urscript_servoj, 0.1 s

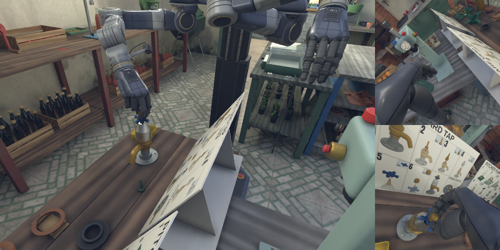R joints 46 89 -91 83 107 -56 -30, 544 -139 193, 0 0 -100, 47 88 0, 12, tips 13 32 124, 25 60 125, 6 59 125, -10 41 58, -22 41 52. L joints -36 107 58 112 -81 -104 -74, 422 292 375, 0 0 -100, -100 0 0, 96, tips 15 12 123, 21 -106 124, 4 -106 125, -13 -107 122, -28 -104 102. Torso joints 599. Base. Camera 1022 224 546, -76 -32 -56, -41 91 4
servoj([0.8088, 1.5545, -1.5810, 1.4538, 1.8620, -0.9826, -0.5287]) # right
rq_move(223) # right
set_thumb([0.013, 0.032, 0.124]) # right
set_index([0.025, 0.060, 0.125]) # right
set_middle([0.006, 0.059, 0.125]) # right
set_ring([-0.010, 0.041, 0.058]) # right
set_little([-0.022, 0.041, 0.052]) # right
servoj([-0.6367, 1.8621, 1.0199, 1.9629, -1.4130, -1.8174, -1.2972]) # left
rq_move(0) # left
set_thumb([0.015, 0.012, 0.123]) # left
set_index([0.021, -0.106, 0.124]) # left
set_middle([0.004, -0.106, 0.125]) # left
set_ring([-0.013, -0.107, 0.122]) # left
set_little([-0.028, -0.104, 0.102]) # left
set_torso([0.599])
set_base([0.000, 0.000, 0.0000])

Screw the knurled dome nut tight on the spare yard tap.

servoj([0.8352, 1.6624, -1.6904, 1.5972, 1.6742, -0.8008, -0.0229]) # right
rq_move(255) # right
set_thumb([0.018, 0.056, 0.115]) # right
set_index([0.022, 0.047, 0.120]) # right
set_middle([0.005, 0.048, 0.120]) # right
set_ring([-0.010, 0.041, 0.057]) # right
set_little([-0.021, 0.041, 0.052]) # right
servoj([-0.6359, 1.8616, 1.0218, 1.9623, -1.4118, -1.8159, -1.2969]) # left
set_base([0.000, 0.000, -0.0001])
